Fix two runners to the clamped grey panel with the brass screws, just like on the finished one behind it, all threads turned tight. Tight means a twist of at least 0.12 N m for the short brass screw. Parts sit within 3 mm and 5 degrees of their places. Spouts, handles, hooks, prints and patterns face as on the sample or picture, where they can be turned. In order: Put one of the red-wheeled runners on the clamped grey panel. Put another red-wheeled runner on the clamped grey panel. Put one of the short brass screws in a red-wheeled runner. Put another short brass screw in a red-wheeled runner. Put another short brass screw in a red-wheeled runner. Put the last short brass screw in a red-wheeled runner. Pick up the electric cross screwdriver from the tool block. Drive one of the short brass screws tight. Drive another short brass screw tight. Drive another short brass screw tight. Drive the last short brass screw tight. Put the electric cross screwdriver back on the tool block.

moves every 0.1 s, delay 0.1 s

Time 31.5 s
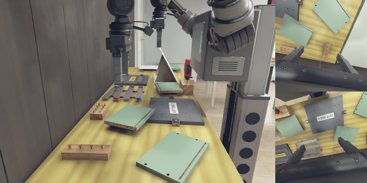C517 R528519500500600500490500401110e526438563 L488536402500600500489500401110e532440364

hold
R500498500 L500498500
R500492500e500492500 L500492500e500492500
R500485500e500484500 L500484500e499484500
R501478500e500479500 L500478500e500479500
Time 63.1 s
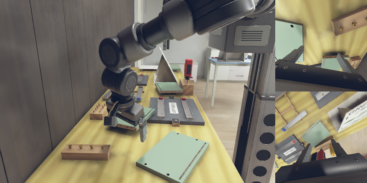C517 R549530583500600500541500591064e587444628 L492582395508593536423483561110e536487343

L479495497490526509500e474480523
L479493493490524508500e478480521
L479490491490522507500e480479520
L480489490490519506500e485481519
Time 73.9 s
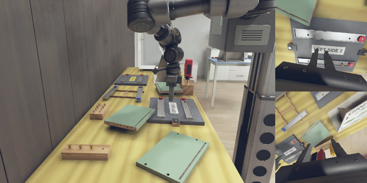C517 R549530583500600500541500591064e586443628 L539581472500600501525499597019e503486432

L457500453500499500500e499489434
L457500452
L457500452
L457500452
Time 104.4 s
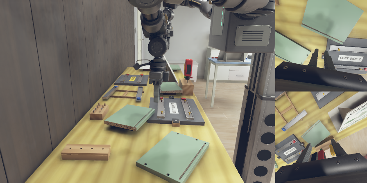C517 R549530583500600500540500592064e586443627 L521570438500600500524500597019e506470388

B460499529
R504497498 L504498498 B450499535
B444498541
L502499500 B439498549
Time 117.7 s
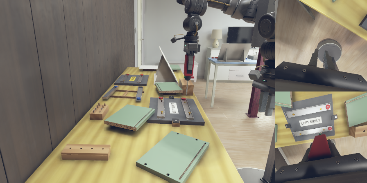C517 R566546494500600500505500600042e570451550 L611569404500600500487500599019e616470352

R494497445e500498448
R495500447500502500500
R496505452
R497510460499501501500
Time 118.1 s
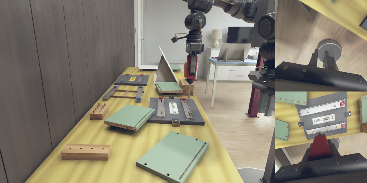C517 R563545470500600501508499600042e570451528 L611569404500600500487500599019e616470352

R497513471499501501500
R498512482
R499507492
R500502498
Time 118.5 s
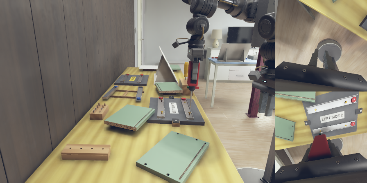C517 R562551459500600500509500600042e571456515 L610569404500600500487500599019e616470352

hold
hold
hold
hold
R500503500
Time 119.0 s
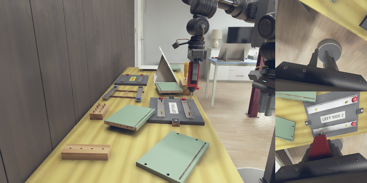C517 R562551459500600500509500600042e571456514 L611569404500600500487500599019e616470352

R499509500
R499513499
R500512499
R501510500
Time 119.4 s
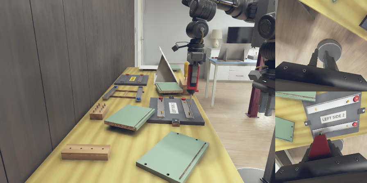C517 R562555459500600500509500600042e571460513 L611569404500600500487500599019e616470352

R500510500
hold
hold
hold
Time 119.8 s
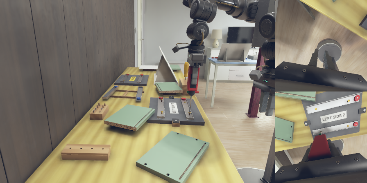C517 R562555459499600500509500600042e571460513 L611569404500600500487500599019e616470352

hold
hold
hold
R500509500
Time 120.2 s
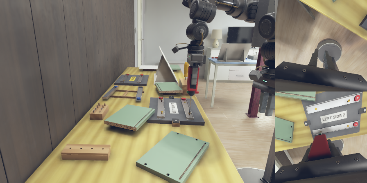C517 R562555459500600501509500600042e571460513 L611569404500600500487500599019e616470352

hold
R500509500
hold
R499509501
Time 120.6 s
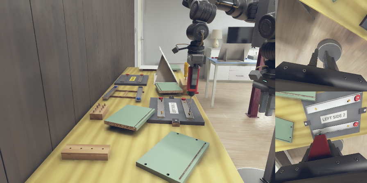C517 R562556459499600501509499600042e571460513 L611569404500600500487500599019e616470352

hold
R499509501
R500509500
hold
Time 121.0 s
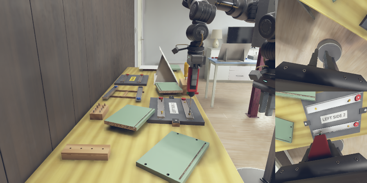C517 R562556459500600500509500600042e571461513 L611569404500600500487500599019e616470352

hold
R499509500
hold
R500509501
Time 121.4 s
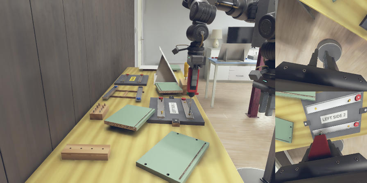C517 R562557459500600501509499600042e571461513 L611569404500600500487500599019e616470352

hold
R499509501
R499509500
hold
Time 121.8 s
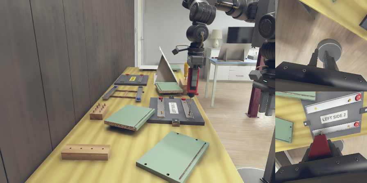C517 R562557459499600500509500600042e571462513 L611569404500600500487500599019e616470352

R500509500
hold
hold
hold
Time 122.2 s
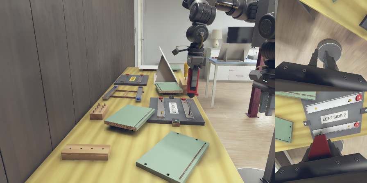C517 R562558459499600501508499600042e571462513 L611569404500600500487500599019e616470352

hold
hold
R499502501499500499500
R499495501499498499500
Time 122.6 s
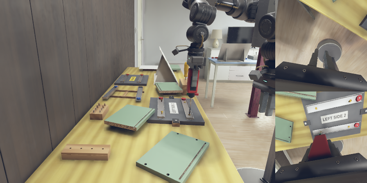C517 R562558459499600501507499600042e571462512 L611569404500600500487500599019e616470352

R500483501499498500500
R498471500
R487470502500500500500
R473476503
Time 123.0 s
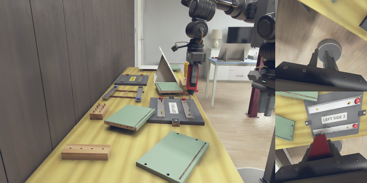C517 R561552459499600500505500600042e571457514 L610569404500600500487500599019e616470352

R458486505501502500500
R447493505500503500500
R450503505
R458510505500502501500
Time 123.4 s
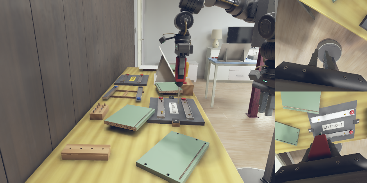C517 R542545461501600500508500600042e572456510 L610569404500600500487500599019e616470352

R470513503
R480512502
R490508501
hold
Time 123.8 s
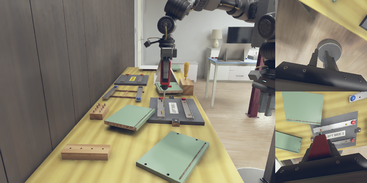C517 R531550462500600500509500600042e573462504 L611569404500600500487500599019e616470352

hold
hold
hold
hold
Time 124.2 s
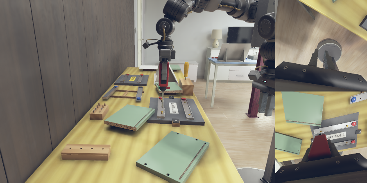C517 R530551462500600500509500600042e573463504 L611569404500600500487500599019e616470352

R500502500
R500509500
R500513500
R500513500
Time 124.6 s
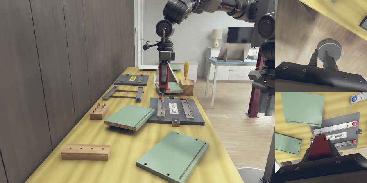C517 R530554462500600500509500600042e573464504 L611569404500600500487500599019e616470352

R500510500
R500510500
R500510500
hold
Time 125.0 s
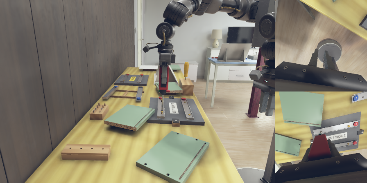C517 R530555462499600500509500600042e573466503 L611569404500600500487500599019e616470352

R499511500
hold
R500511500
hold
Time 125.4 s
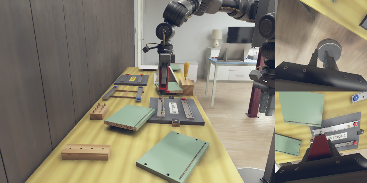C517 R530555462500600500509500600042e574467502 L611569404500600500487500599019e616470352

hold
R500511500
hold
hold
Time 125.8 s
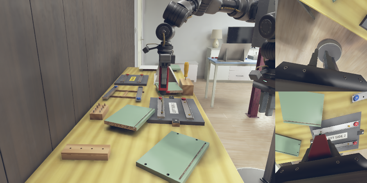C517 R530556462500600500509500600042e574467503 L611569404500600500487500599019e616470352

R500510500
R499511500
hold
R500510500
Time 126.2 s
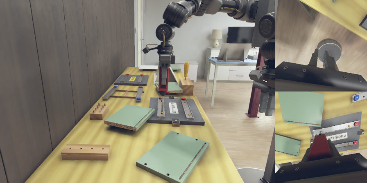C517 R530556462500600500509500600042e574467502 L611569404500600500487500599019e616470352

R500510500
R500510500
R500511500
hold
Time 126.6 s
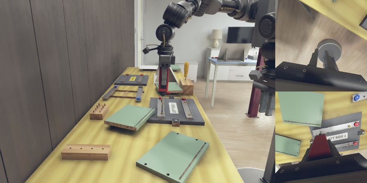C517 R530557462500600500509500600042e573468502 L611569404500600500487500599019e616470352

hold
R499510500
R499510500
R500511500
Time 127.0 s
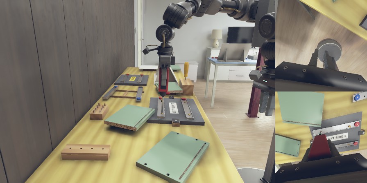C517 R530557462500600500509500600042e573468502 L611569404500600500487500599019e616470352

hold
hold
R500510500
R500511500
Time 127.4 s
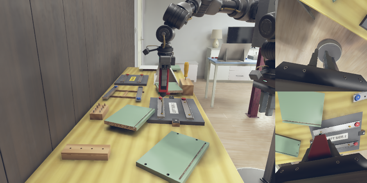C517 R530558462499600500508500600042e573468502 L611569404500600500487500599019e616470352

hold
hold
hold
R499505501500500499500
R499497501500497499500
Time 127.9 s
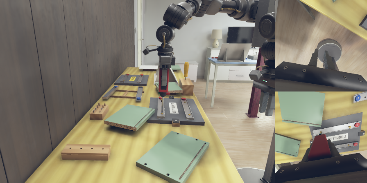C517 R530558462499600500507500600042e574468502 L611569404500600500487500599019e616470352

R500485501
R501473503
R504470513
R505475527
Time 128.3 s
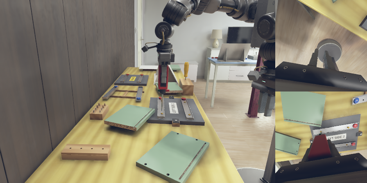C517 R529553463500600500505500600042e573464504 L610570404500600500487500599019e616470352

R504483542499501500500
R504491552499502500500
R506497557500502500500
R507499555500502499500
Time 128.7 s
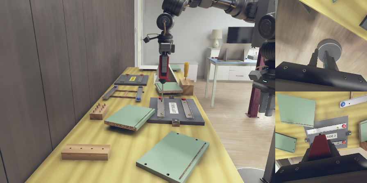C517 R532545481499600500506500600042e569454530 L610569404500600500487500599019e616470352

R507504548500502499500
R506510539e501500537
R504514529501501500500
R502512519
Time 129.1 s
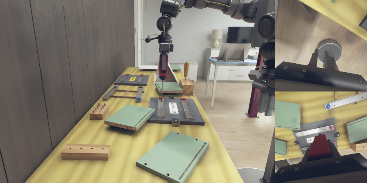C517 R534548499500600500508500600042e569454545 L611569404500600500487500599019e616470352

R501507510
hold
hold
hold
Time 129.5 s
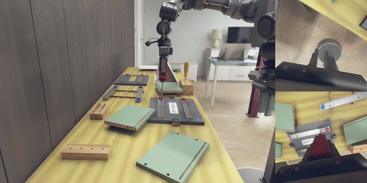C517 R534551505500600500509500600042e569456549 L610569404500600500487500599019e616470352

R500500499
R500505499
R500511499
R500512500
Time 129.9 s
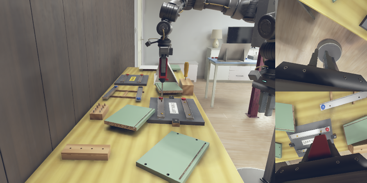C517 R534553504500600500509500600042e568458548 L611569404500600500487500599019e616470352

R500510500
R501509500
R500510501
R500510501
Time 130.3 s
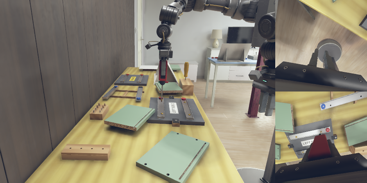C517 R534555504499600501509499600042e568459548 L611569404500600500487500599019e616470352

R499510501
hold
R500511501
hold
